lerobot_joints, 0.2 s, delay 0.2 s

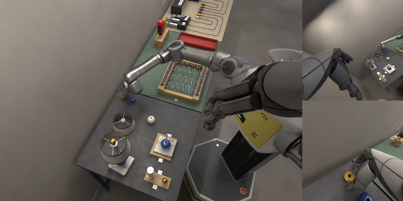R joints 28 67 -37 84 -150 82 -51, 595 -591 795, 35 -6 -94, -17 -99 0, 28, tips 13 19 134, 16 79 136, 7 47 80, -11 43 71. L joints 143 56 -62 50 119 -114 6, 485 201 1665, 0 1 -100, -70 71 1, 104, tips 9 10 133, 25 -112 135, 6 -113 135, -11 -113 131. Torso joints 731. Base. Camera 666 278 1915, -17 -55 -82, -95 32 -1
{"right_j1.pos": 27.8, "right_j2.pos": 66.9, "right_j3.pos": -36.7, "right_j4.pos": 83.9, "right_j5.pos": -150.1, "right_j6.pos": 82.1, "right_j7.pos": -51.0, "right_grip.pos": 27, "right_thumb_x.pos": 13.4, "right_thumb_y.pos": 19.2, "right_thumb_z.pos": 133.9, "right_index_x.pos": 16.4, "right_index_y.pos": 79.4, "right_index_z.pos": 135.5, "right_middle_x.pos": 6.6, "right_middle_y.pos": 47.0, "right_middle_z.pos": 80.5, "right_ring_x.pos": -10.6, "right_ring_y.pos": 43.4, "right_ring_z.pos": 71.5, "left_j1.pos": 142.8, "left_j2.pos": 55.7, "left_j3.pos": -62.1, "left_j4.pos": 50.4, "left_j5.pos": 118.7, "left_j6.pos": -114.0, "left_j7.pos": 5.5, "left_grip.pos": 100, "left_thumb_x.pos": 8.8, "left_thumb_y.pos": 9.9, "left_thumb_z.pos": 133.1, "left_index_x.pos": 24.9, "left_index_y.pos": -112.4, "left_index_z.pos": 134.8, "left_middle_x.pos": 6.5, "left_middle_y.pos": -112.6, "left_middle_z.pos": 135.3, "left_ring_x.pos": -11.4, "left_ring_y.pos": -113.3, "left_ring_z.pos": 131.3, "t1.pos": 731.1, "forward.pos": 0.0, "left.pos": 0.0, "turn_left.pos": 0.0}

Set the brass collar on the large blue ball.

{"right_j1.pos": 27.8, "right_j2.pos": 65.0, "right_j3.pos": -37.7, "right_j4.pos": 81.0, "right_j5.pos": -151.6, "right_j6.pos": 80.1, "right_j7.pos": -50.8, "right_grip.pos": 10, "right_thumb_x.pos": 14.3, "right_thumb_y.pos": 23.7, "right_thumb_z.pos": 134.0, "right_index_x.pos": 16.9, "right_index_y.pos": 70.4, "right_index_z.pos": 134.7, "right_middle_x.pos": 6.6, "right_middle_y.pos": 47.0, "right_middle_z.pos": 79.5, "right_ring_x.pos": -10.6, "right_ring_y.pos": 43.4, "right_ring_z.pos": 71.0, "left_j1.pos": 142.8, "left_j2.pos": 55.6, "left_j3.pos": -62.1, "left_j4.pos": 50.4, "left_j5.pos": 118.6, "left_j6.pos": -114.0, "left_j7.pos": 5.5, "left_grip.pos": 100, "left_thumb_x.pos": 8.8, "left_thumb_y.pos": 9.9, "left_thumb_z.pos": 133.1, "left_index_x.pos": 24.9, "left_index_y.pos": -112.5, "left_index_z.pos": 134.8, "left_middle_x.pos": 6.5, "left_middle_y.pos": -112.6, "left_middle_z.pos": 135.3, "left_ring_x.pos": -11.4, "left_ring_y.pos": -113.3, "left_ring_z.pos": 131.3, "t1.pos": 731.1, "forward.pos": 0.0, "left.pos": 0.0, "turn_left.pos": 0.0}
